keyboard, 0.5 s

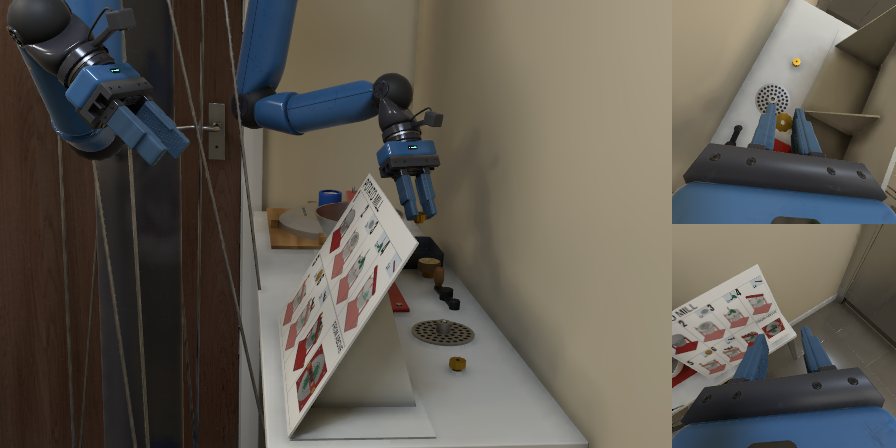R -202 174 989, 73 64 -24, -31 0 -95, 47. L 158 332 1360, 23 83 -51, -91 1 -40, 25. Base. Camera 537, 1 26 97, 100 -4 0

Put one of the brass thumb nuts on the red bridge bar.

L> a83 r18 w66 q8 x24
